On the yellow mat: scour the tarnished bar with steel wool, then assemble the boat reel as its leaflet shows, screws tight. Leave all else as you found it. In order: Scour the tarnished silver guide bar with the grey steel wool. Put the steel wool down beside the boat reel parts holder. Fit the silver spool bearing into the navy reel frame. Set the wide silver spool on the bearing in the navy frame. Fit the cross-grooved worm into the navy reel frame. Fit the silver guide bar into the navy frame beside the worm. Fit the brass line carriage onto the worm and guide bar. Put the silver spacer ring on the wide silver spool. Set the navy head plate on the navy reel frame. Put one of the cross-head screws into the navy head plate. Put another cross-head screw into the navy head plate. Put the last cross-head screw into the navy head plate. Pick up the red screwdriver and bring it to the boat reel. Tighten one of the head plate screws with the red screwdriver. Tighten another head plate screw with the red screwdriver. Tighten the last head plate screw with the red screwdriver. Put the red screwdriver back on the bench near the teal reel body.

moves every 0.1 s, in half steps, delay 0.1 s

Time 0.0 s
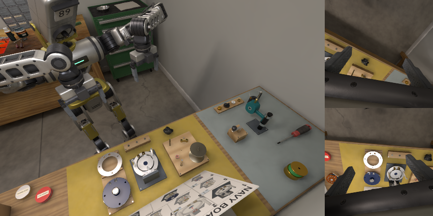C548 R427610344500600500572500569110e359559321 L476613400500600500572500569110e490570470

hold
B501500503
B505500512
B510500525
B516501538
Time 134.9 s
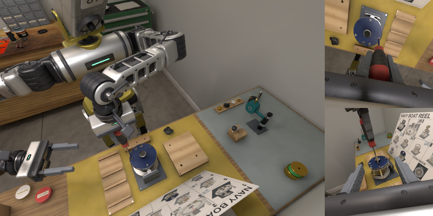C548 R427615299597518518518500402066e316586327 L463611312500600500418500443029e505563370

L498500500500386500500e494482503
L500500498500386500500
L500498498500386500500
L500498498500386500500e494484503
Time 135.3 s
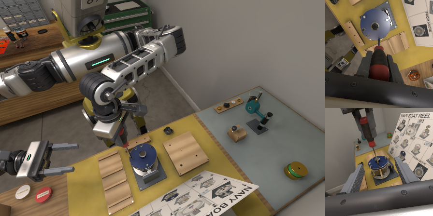C548 R427615299597518518518500402066e316587327 L463611311500600500487500401029e504560370

L500500498500386500500
L500500498500388500500e492482503
L500500498500388500500
L500500500500386500500e491480505
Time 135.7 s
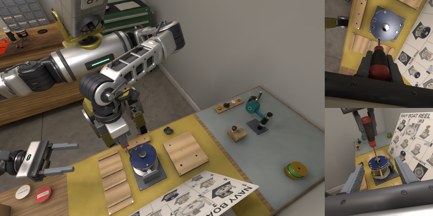C548 R427615299597518518518500402066e316587327 L463611311500600500565500424029e503557371

L500500500500386500500
L500500500500386500500
L502498500500386500500e489478505
L502498500500388500500
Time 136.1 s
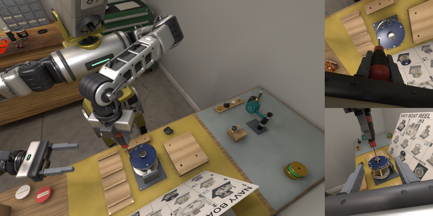C548 R427615299597518518518500402066e316587327 L463611311500600500600500497029e501553372

L502498500500388500500e487476507
L502500500500386500500
L502500500500386500500
L500500502500386500500e483476506
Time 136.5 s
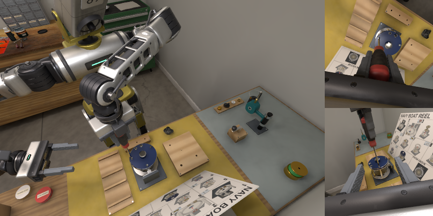C548 R427615299597518518518500402066e316587327 L463611311500600500570500572029e499548373

L500500502500386500500
L500500502498392498500
L502508500500416498500e483484504
L502514500500452500500e488492501
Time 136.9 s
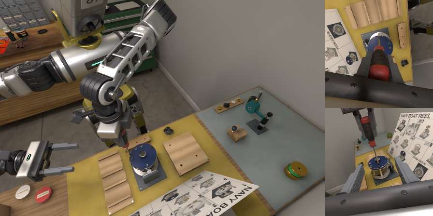C548 R427615299597518518518500402066e316586327 L464611311500600500495500600029e496544375

L500512500500518500500e502506498
L500506500500578500500e515518493
L500508498500606500500
L500508498500612500500
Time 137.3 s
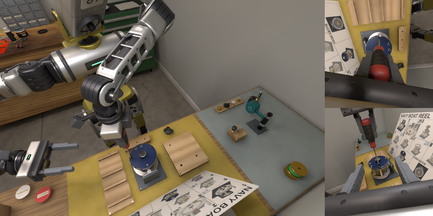C548 R427615299597518518518500402066e316587327 L464613311500600500500500600029e495544374

L500508498500614500500e517526492
L500508498502616500500e515522493
L498508498502614500500e515524493
L498508498500614500500e515526493
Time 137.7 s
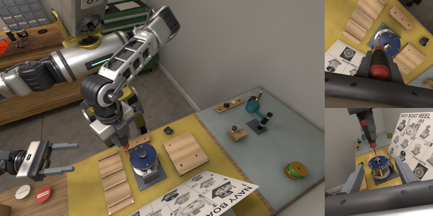C548 R427615299597518518518500402066e316586327 L463613311501600500573500569029e499549373

L500508500500614502500e515526493
L500508500502614502500e515524495
L498508500502614500500e513524495
L498508500500616500500e511522495
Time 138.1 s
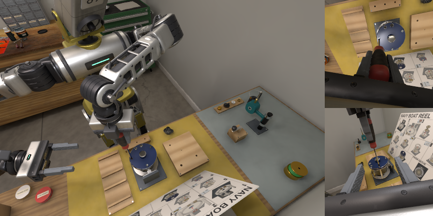C548 R427615299597518518518500402066e316586327 L463613311500600500600500494029e501553372

L500508502500616502500e511524493
L500508500502614502500e511524495
L500508500502614500500e509522495
L500508502500614500500e509522495
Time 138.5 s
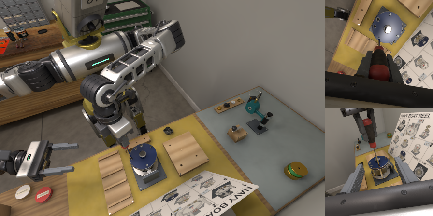C548 R427615299597518518518500402066e316587327 L463613311500600500564500423029e503557371

L500508502500614500500e508520497
L502508502502614500500e508520497
L502508500502614500500e508518499
L502508500502616500500e506520497
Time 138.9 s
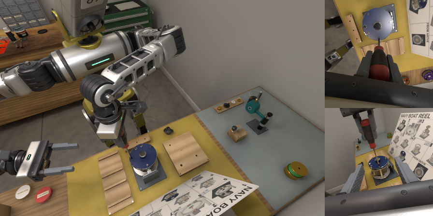C548 R427615299597518518518500402066e316586327 L463613311500600500487500401029e505560370

L502508500502616500500e504520496
L502508500500614502500e508518499
L502508500500614502500e508518499
L502508500500606500500e506516499
